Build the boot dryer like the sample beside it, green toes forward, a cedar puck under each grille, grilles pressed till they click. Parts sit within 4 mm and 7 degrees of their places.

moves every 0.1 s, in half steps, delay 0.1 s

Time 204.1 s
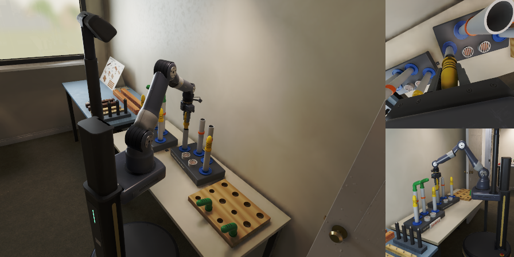C530 R505700623500600500551500414032e472596559

R500520497
R500520497
R500522497
R500520497
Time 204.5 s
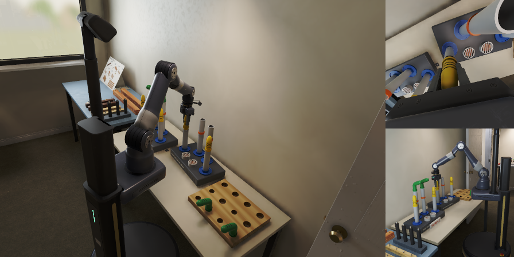C530 R505705623500600500551500414032e473598561

R500516497
R500508497
hold
hold
R501498498
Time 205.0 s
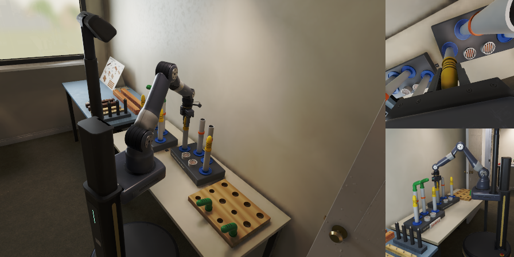C530 R505708623500600500551500414032e474599562

hold
hold
hold
R500498497500500500523
hold
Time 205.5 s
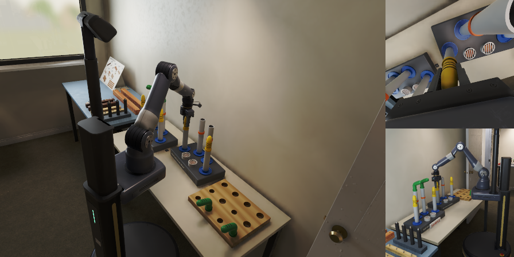C530 R505708623500600500551500414032e474600562

hold
hold
hold
R498478499
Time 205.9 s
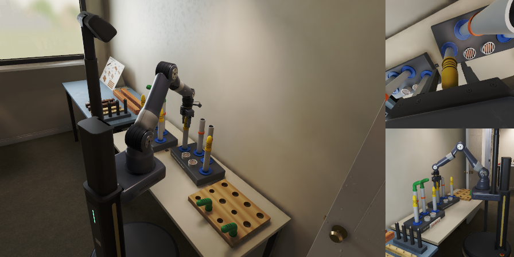C530 R505708623500600500551500414055e474600562

R498450499
R500426497
R500416497
R506420484501498498500
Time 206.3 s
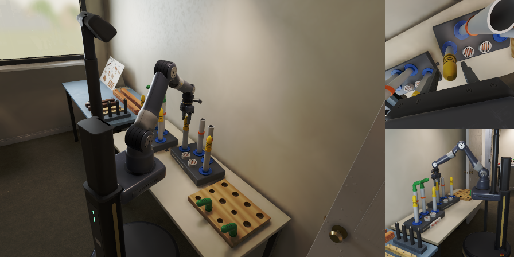C530 R505699623500600500551500414055e472596558

R510434464
R519462436
R526494413500498500500
R529516400
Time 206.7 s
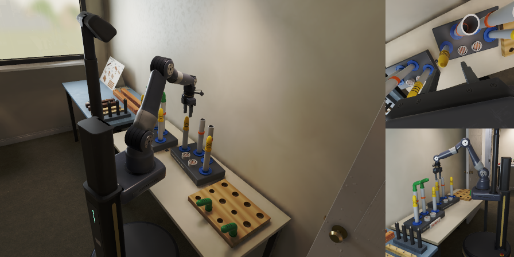C530 R507685616501600501552500415055e469590549

R529528400500498500500
R528534405
R528536405500498500500
R528536405501498498500
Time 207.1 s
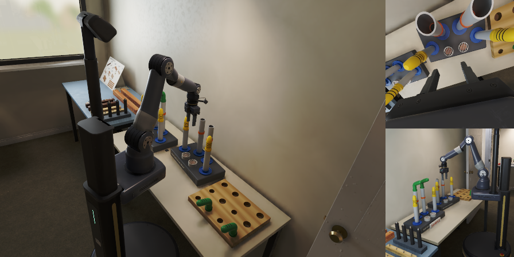C530 R513691594501600501554500416055e470585538

R529538403500498497500
R528536405498498499500
R527536406500498500500
R527536406501498498500
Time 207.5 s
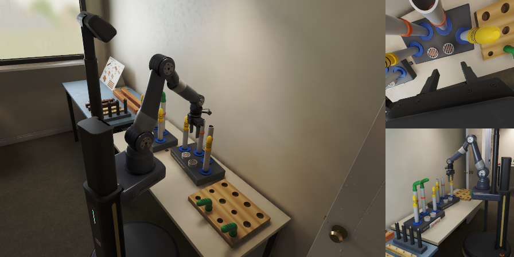C530 R519699573502600501555500416055e472584531

R527536406
R527536406498498499500
R528538408498496499500
R528538405
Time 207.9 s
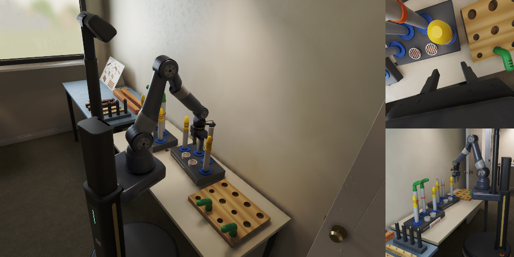C530 R525707553502600502556501417055e477584525

R528538405
R528538408501498498500
R528538408
R528536408498498499500
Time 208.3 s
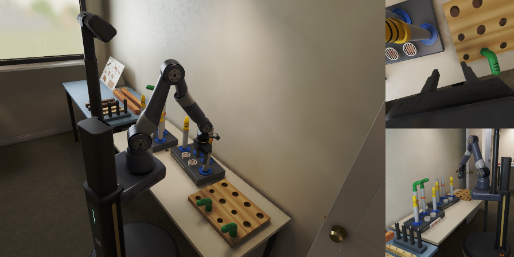C530 R531716532503600503558501418055e486586519

R529538406498498499500
R529538406
R529540406498498499500
R527540415
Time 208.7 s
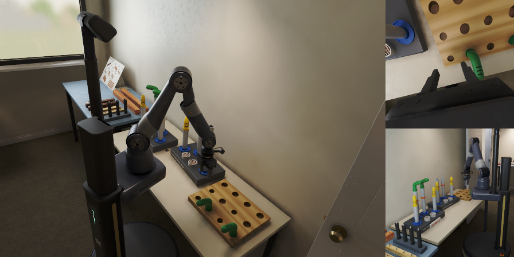C530 R537725511503600503559501419055e496591509

R525542423501498498500
R519540442
R512536460498498499500
R507524480
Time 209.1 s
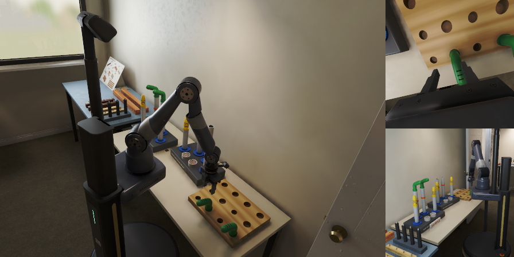C530 R542734494504600504560501420055e505599498

hold
R500500500
hold
hold
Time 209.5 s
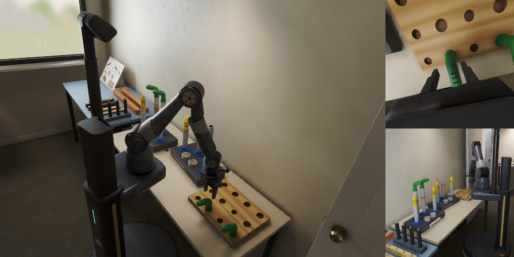C530 R543737491504600503560500420055e508601496

hold
hold
R499500504
hold
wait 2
